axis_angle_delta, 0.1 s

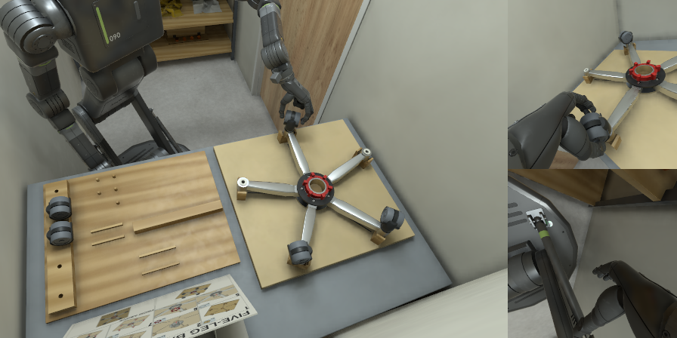R -42 -210 488, -65 53 -54, 3 -69 -72, 96, tips 15 -12 123, 21 106 124, 4 106 125, -12 107 122, -28 104 102. L 549 266 955, 13 -23 -96, -88 -48 -1, 57, tips 15 -10 124, 24 -83 126, 6 -82 125, -10 -41 62, -22 -40 55. Base. Camera 856 -457 1776, -28 47 -84, 76 64 11

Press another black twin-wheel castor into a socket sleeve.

right rotation: -0.99 0.13 0.00 0.1; thumb: 0.0 0.0 0.0; index: 0.0 0.0 0.0; middle: 0.0 0.0 0.0; ring: 0.0 0.0 0.0; little: 0.0 0.0 0.0
left position: 0.0 0.0 1.8; gripper: 5.6; thumb: 0.0 -0.1 0.0; index: 0.0 -0.1 0.0; middle: 0.0 0.0 0.0; ring: 0.0 0.0 0.2; little: 0.1 0.1 0.3
base: 0.0 0.0 0.0
